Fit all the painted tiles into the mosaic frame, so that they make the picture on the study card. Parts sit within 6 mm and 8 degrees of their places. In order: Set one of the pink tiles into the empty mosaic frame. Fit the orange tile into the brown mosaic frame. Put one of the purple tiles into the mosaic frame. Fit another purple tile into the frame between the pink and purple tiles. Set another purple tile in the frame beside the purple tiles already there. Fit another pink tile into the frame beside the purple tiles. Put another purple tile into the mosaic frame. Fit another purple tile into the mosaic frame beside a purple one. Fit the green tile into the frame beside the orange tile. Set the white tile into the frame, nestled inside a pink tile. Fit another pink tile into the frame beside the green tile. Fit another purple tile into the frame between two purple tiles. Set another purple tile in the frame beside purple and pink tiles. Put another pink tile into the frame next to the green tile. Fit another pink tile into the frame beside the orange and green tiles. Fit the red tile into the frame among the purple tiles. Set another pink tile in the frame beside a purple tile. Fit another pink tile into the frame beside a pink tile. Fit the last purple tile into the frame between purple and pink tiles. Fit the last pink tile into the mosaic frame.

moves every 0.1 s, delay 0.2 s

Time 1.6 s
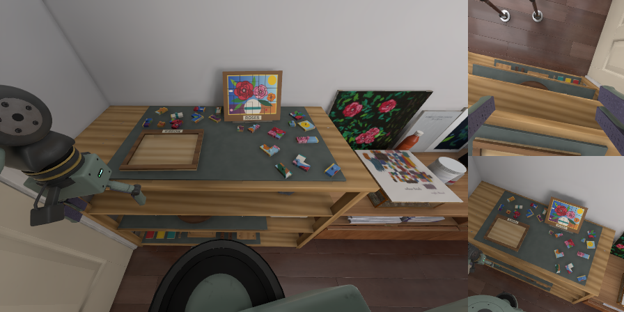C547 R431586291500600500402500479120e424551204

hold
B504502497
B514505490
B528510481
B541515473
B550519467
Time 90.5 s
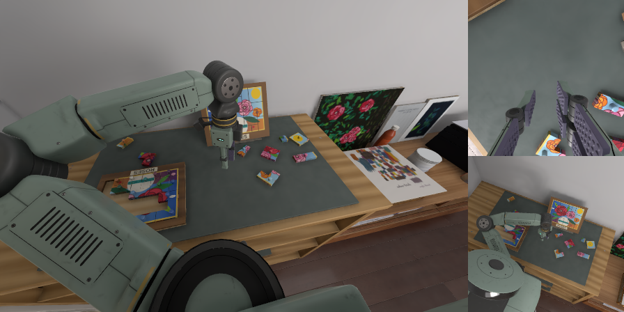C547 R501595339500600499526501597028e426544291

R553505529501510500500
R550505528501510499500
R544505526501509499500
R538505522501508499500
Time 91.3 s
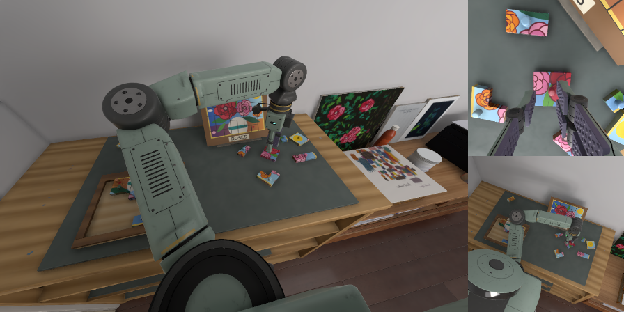C547 R537599359499600500548501588028e456544321

R499500500500500499500
hold
R500501501
R500507500
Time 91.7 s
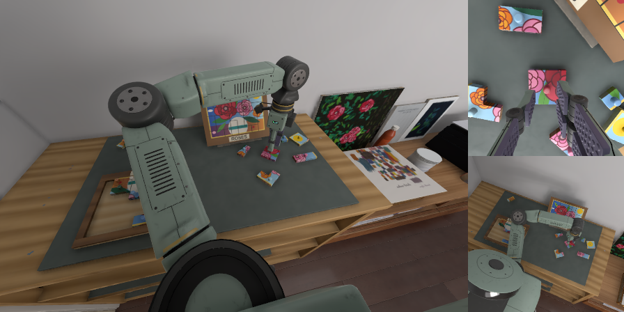C547 R537599359500600500548500588028e456544321

R501514500
R500516500
R500514500500500500472
R500509500
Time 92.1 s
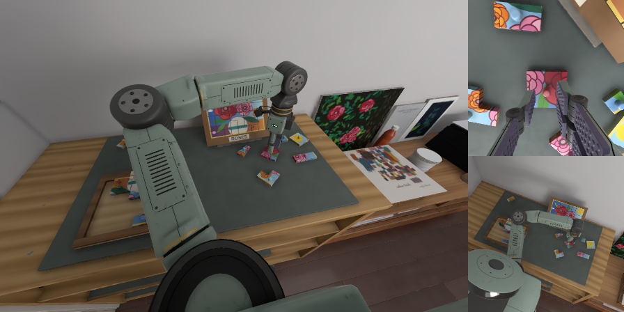C547 R538603359500600500548500588028e456546322

R500505500
R500502500
R500501500
hold
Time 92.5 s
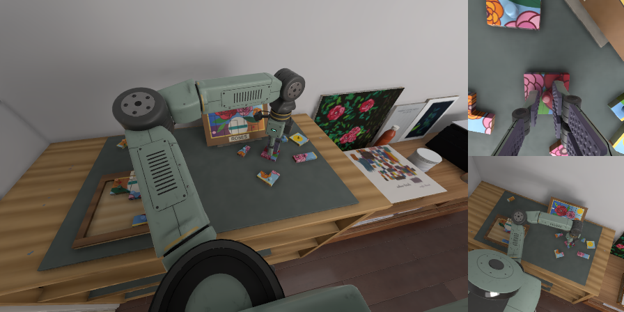C547 R538606359500600500548500588010e455547322

hold
hold
hold
R500489500e500497499
R498477499500501500500e499494497
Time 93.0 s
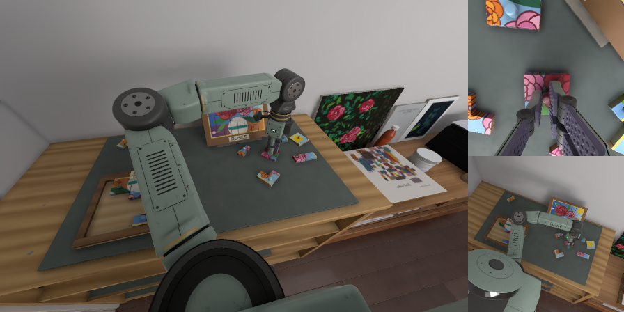C547 R538606359500600500548500588009e455547322

R489474494500503500500
R477478488500505500500
R460485480500508500500
R447491473500511500500
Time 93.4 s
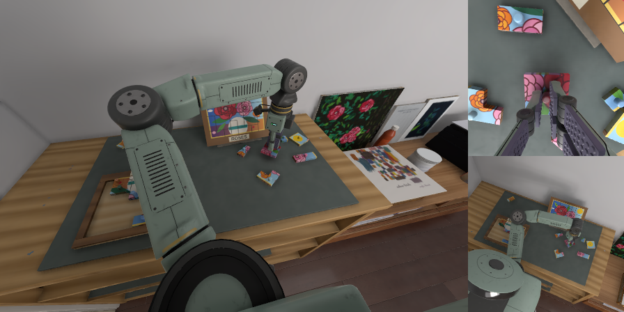C547 R534598357500600500550500586009e451544318

R441495469500513500500e450511459
R441497469499513501500e453516457
R441499469499513501500
R442499470499513501500
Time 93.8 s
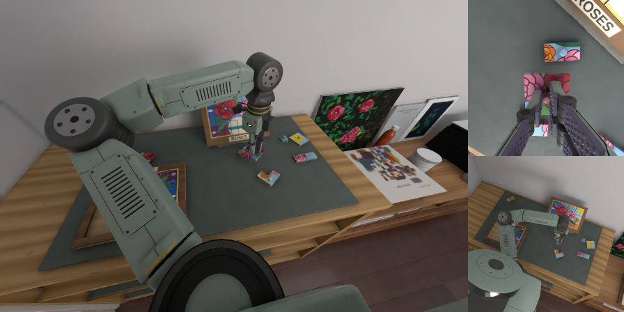C547 R512594346501600501564499577009e430548300

R441500470499513501500e466507439
R441500470499513501500e473497431
R441500469499513500500e479500428
R441501469499513500500e486500427
